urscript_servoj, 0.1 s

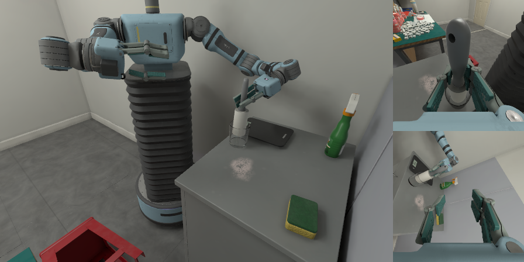R joints 75 -4 29 81 -96 34, 538 46 354, -13 98 -15, 34 19 92, 58. L joints 21 53 74 115 -91 102, 416 320 185, 26 -87 -42, -96 -29 1, 23. Torso joints 340. Camera 1068 83 458, -86 9 -50, 11 99 -1
servoj([1.3112, -0.0618, 0.4992, 1.4223, -1.6816, 0.5929]) # right
rq_move(132) # right
servoj([0.3622, 0.9291, 1.3002, 2.0019, -1.5865, 1.7840]) # left
rq_move(207) # left
set_torso([0.340])

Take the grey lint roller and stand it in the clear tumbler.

servoj([1.3067, -0.0614, 0.5092, 1.4236, -1.6832, 0.5979]) # right
servoj([0.3484, 0.8759, 1.2283, 1.9441, -1.5964, 1.7022]) # left
rq_move(255) # left
